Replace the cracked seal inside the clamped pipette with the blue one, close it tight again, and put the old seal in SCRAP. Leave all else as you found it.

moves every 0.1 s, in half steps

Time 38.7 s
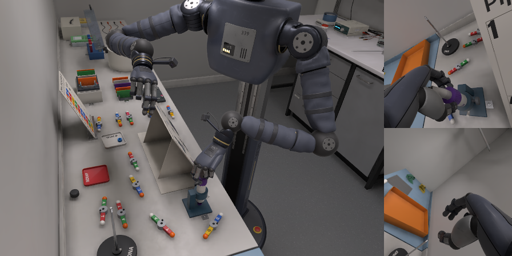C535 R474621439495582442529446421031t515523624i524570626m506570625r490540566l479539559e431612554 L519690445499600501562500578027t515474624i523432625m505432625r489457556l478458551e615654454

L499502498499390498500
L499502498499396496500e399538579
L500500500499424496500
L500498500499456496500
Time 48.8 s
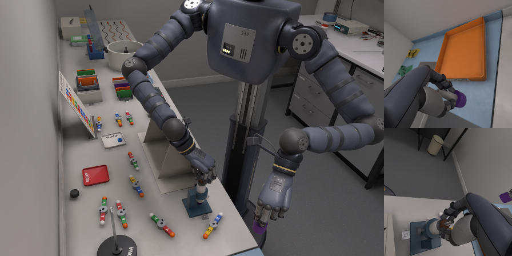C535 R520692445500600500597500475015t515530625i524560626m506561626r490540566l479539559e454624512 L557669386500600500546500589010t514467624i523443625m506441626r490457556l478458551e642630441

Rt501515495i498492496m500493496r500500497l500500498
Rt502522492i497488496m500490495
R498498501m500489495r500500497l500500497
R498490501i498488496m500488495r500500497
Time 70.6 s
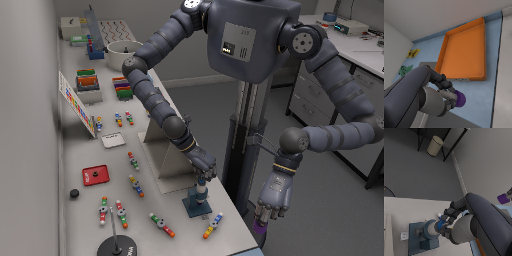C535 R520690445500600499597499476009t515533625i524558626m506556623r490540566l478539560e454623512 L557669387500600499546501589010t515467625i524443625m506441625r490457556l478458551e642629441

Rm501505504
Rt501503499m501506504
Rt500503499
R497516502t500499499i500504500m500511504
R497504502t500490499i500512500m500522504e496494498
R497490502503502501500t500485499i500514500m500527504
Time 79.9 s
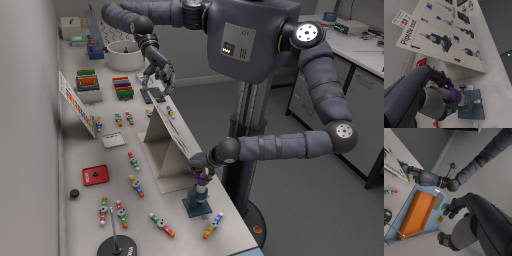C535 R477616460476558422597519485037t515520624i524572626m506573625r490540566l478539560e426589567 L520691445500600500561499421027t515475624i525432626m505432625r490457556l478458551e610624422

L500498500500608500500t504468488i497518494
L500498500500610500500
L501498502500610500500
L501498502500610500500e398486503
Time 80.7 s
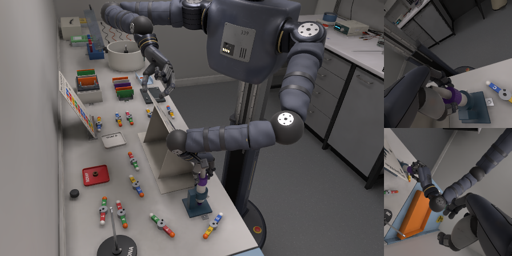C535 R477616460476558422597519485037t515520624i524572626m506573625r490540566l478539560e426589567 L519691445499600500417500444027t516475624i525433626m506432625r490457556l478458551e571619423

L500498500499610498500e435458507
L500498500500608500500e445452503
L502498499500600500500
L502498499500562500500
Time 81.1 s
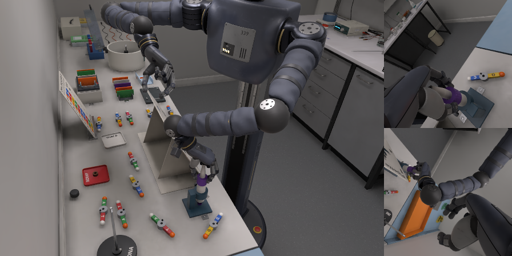C535 R477616460476558422597519485037t515520624i524572626m506573625r490540566l478539560e426589567 L519691445500600500401500516027t516475624i525433626m506432625r490457556l478458551e560611424

L500498500500522500500
hold
L502498499500500500500
Lt502476492i497514496m500512496
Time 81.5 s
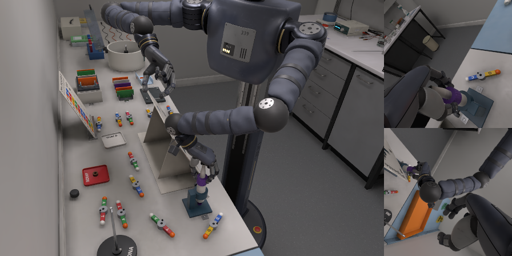C535 R477616460476558422597519485037t515520624i524572626m506573625r490540566l478539560e426589567 L519691445500600500402500520027t516475624i525433626m506432625r490457556l478458551e559611424

L500498500500498500500t500491498i499505499m500504499
L500498500500494500500t500501500i500499500m500499500
L500498500500484500500t500502500i500498500m500498500
L500500500500470500500t501503500i500497500m500497500
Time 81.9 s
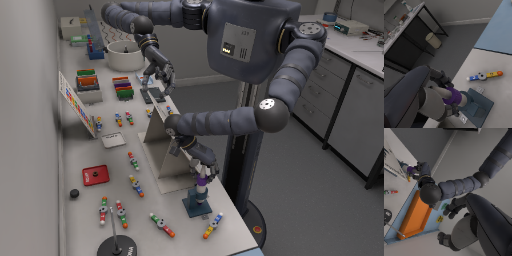C535 R477616460476558422597519485037t515520624i524572626m506573625r490540566l478539560e426589567 L519691445500600500401500512032t515478625i525430626m506430626r490457556l478458551e560611424

L501500502500440500500t501503500i500496500m500496500
L501500502500410500500t501505500i500495500m500495500r500502503l501502503e533518492
L502502499500394500500t500502500i499497500m500498500r500501503l500501503
L502500499500390500500r500502506l500501504
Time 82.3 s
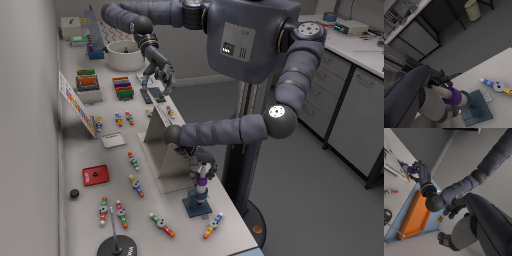C535 R477616460476558422597519485037t515520624i524572626m506573625r490540566l478539560e426589567 L519691445500600500415500447041t516481625i524426626m506425626r490458559l478459554e566615423

L502500499501390502500l500501502e569516481
L502500499501392502500t499499500l501502504
L500500500500392500500r500500502
L501500502500390500500r500500502l501501503e597512486
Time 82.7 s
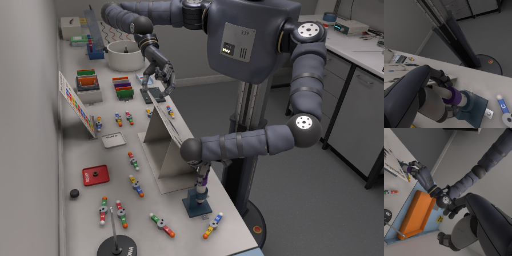C535 R477616460476558422597519485037t515520624i524572626m506573625r490540566l478539560e426589567 L519691445501600500481500402039t515480625i524426626m506426626r490459563l478461558e582619419

L501500502498390501500r500500502
L501500502499392503500r500500502l500500502
L501500502499394503500r500500502e598498502
L501500502501396502500
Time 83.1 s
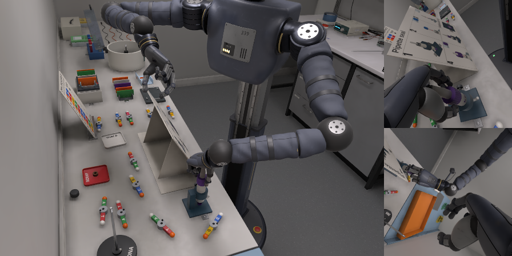C535 R477616460476558422597519485037t515520624i524572626m506573625r490540566l478539560e426589567 L520691445501600500558499418039t515480625i524426626m506426626r490459566l478461560e603620418

L501498504501402502500e580514519
L501498504498406501500e575546541
L499500506498408501500e568574566
L499500503498404501500e553592587
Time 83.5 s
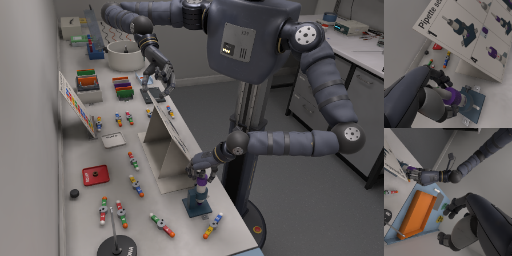C535 R477616460476558422597519485037t515520624i524572626m506573625r490540566l478539560e426589567 L520691445501600501597499476039t515480625i524426626m506426626r490459566l478461560e619628426

L500500500498400501500e534592595
L500500500498394501500
L498500501497390499500
L497498499497390499500
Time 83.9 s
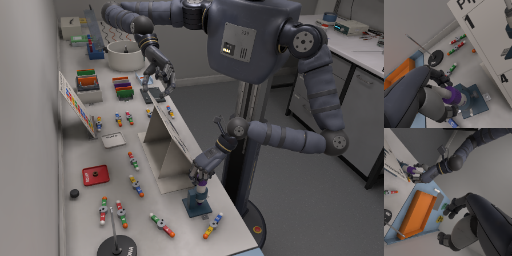C535 R477616460476558422597519485037t515520624i524572626m506573625r490540566l478539560e426589567 L520691445500600501586499552039t515480625i524426626m506426626r490459566l478461560e622647447

L497498499497390499500
L498500501497390499500e419566602
L498500504499388498500
L498498504499388498500e394536587
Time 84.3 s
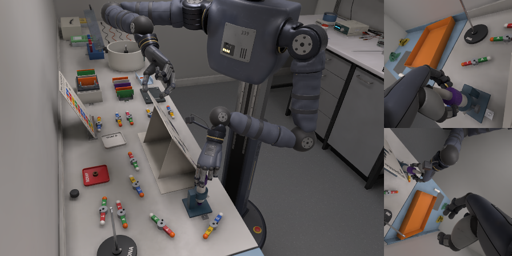C535 R477616460476558422597520485037t515520624i524572626m506573625r490540566l478539560e426589567 L520691445499600501520499598039t515480625i524426626m506426626r490459566l478461560e607661468

L499498506499408498500
L498498504498450497500
hold
L500498500
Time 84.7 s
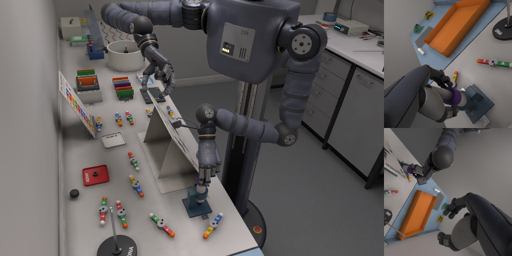C535 R477616460476558422597519485037t515520624i524572626m506573625r490540566l478539560e426589567 L520691445500600500487500599039t515480625i524426626m506426626r490459566l478461560e595663477

L502498499500500500500
Lt500493500i500507500m501507500
L498500501500504500500t500489500m501511500
L498500501500510500500t500495500i500507500m500506500
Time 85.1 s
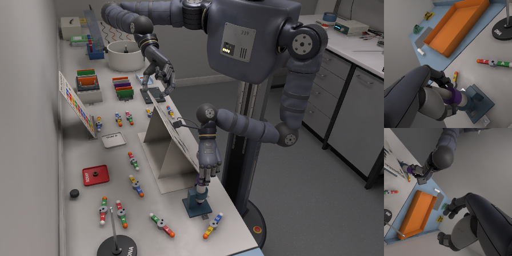C535 R477616460476558422597519485037t515520624i524572626m506573625r490540566l478539560e426589567 L520691445500600500489500599031t514477625i524430626m507431627r490459566l478461560e595663477

L500500500500516500500t501495499i500504499m500503499
L500500500500536500500t502479493i498512496m499510495r500500498l501499498
L500500500500572500500t504464486i497519494m499517492r500500497e567486446
L500500500500598500500t505457481i497522492m499521490l501499497
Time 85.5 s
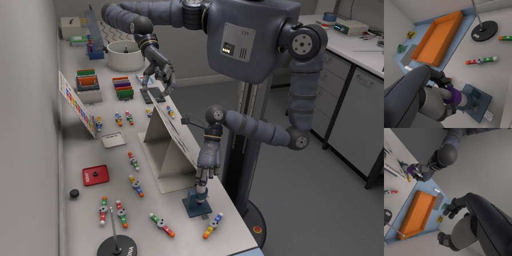C535 R477616460476558422597519485037t515520624i524572626m506573625r490540566l478539560e426589567 L520691445501600500528500596028t515475624i523432626m506432625r490459564l479460558e603662471

L500498500501608502500i498523492r500500497
L500498500503610501500r500500497l501500498e582438400
L498498501501610502500l500500498
L498500501501610502500t504461483m500520492r500500497l500500498
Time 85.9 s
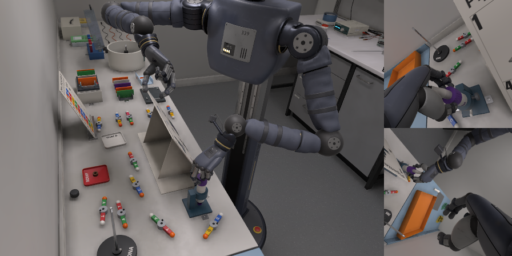C535 R477616459476558422597520485037t515520624i524572626m506573625r490540566l478539560e426589567 L520691445500600500589500545027t514475624i525432625m506432625r490459561l479460555e620650451

L499498503501608502500t504463484i496520493m500518492l500500498
L499498503502604499500t505466487i496518494m499517493r500499497l500499498
L499498503503600501500t505468488m498516493l500499498
L499498503503596501500t505469489i497517495m499516494r500499497l500499498e460422421
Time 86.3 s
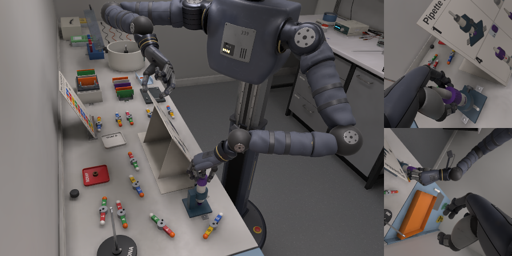C535 R477616460476558422597519485037t515520624i524572626m506573625r490540566l478539560e426589567 L520691445500600500596500471028t514475624i524432625m505432625r490459558l478459553e621634431

L501498502501594502500m500515494l500499498e441422426
L500498500500594500500r500499498
L501498502502600499500t504470489
L501498502502606499500
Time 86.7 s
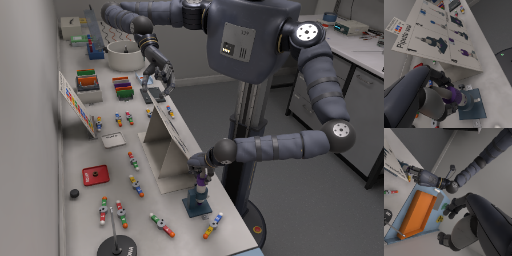C535 R477616460476558422597519485037t515520624i524572626m506573625r490540566l478539560e426589567 L519691445500600499552499415028t515475624i524431626m506432625r490458556l478458551e608623421

L501498502502610499500
L501498502502610499500t503468488i497518494r499499500
L501498502500610500500e397486501
L503498501500610500500
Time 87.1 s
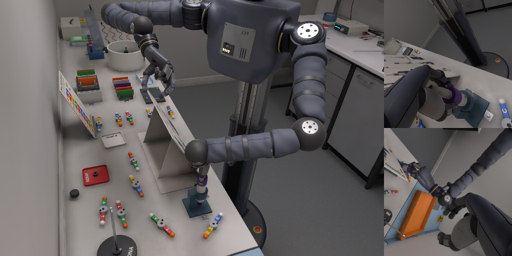C535 R477616460476558422597519485037t515520624i524572626m506573625r490540566l478539560e426589567 L519691445500600500473500404028t515475624i524431626m506432625r490457556l478458551e587622420

L503498501500610500500e406474507
L503498501500610500500t503467487i498519494m500516493
L503498501500610500500
L502498499499610498500e440476514
